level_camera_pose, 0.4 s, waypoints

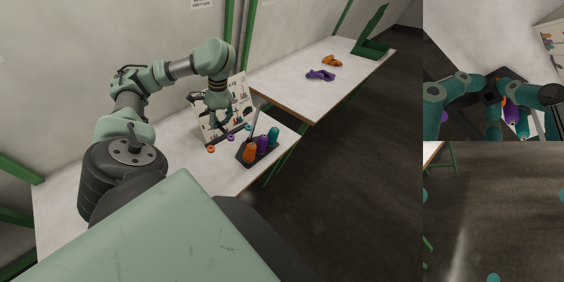R 638 221 -157, 74 34 58, 40 47 -79, 142, tips 0 -82 147, 71 41 147, -71 41 147. L 22 414 437, 2 100 -3, -59 4 81, 16, tips 0 12 145, 16 -8 145, -16 -9 145. Base. Head 50 50. Camera 712, 0 77 64, 100 0 0
R660555211574534558540547421142t500500500i500500500m500500500 L506604359502600497441504581016t500500500i500500500m500500500 B500500500 E500500

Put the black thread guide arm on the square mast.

L537599387503600495440506580001t500485491i473511483m527511483
